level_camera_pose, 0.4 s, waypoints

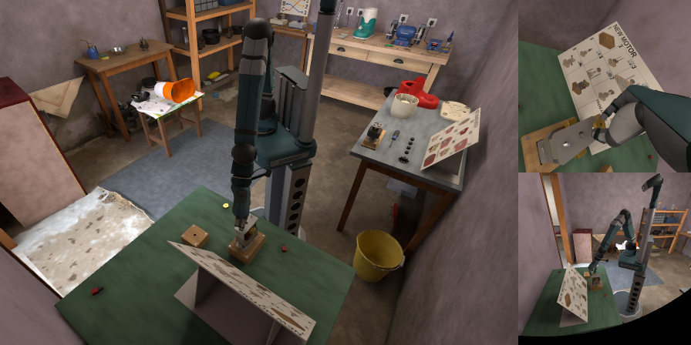R -42 706 535, -7 100 1, -7 1 -100, 9, tips 15 30 124, 15 62 125, 7 45 64. Base. Camera 883, 1 67 75, 100 -2 0
R490676384493600501493501400009t500500500i500500500m500500500 B500500500

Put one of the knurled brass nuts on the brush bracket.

R490679384493600501493501400000t500508498i501492498
